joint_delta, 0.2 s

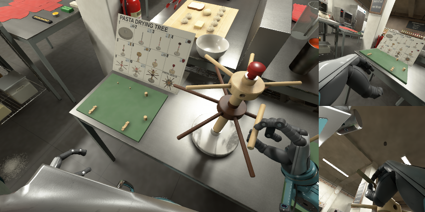R joints 17 65 -59 119 37 59 21, 324 -129 334, 35 94 2, 16 -8 98, 0, tips 18 35 106, 19 56 108, 7 44 63. L joints -43 69 -42 113 89 60 30, 202 324 61, 60 -62 -50, -71 -70 1, 54, tips 15 -12 124, 21 -81 125, 4 -81 125. Torso joints 388. Base. Camera 113 20 635, 56 16 -81, 27 -96 0

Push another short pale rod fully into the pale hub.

R547486474502418449536499t501507497i501493496m500500500 Lt500500500m500500500
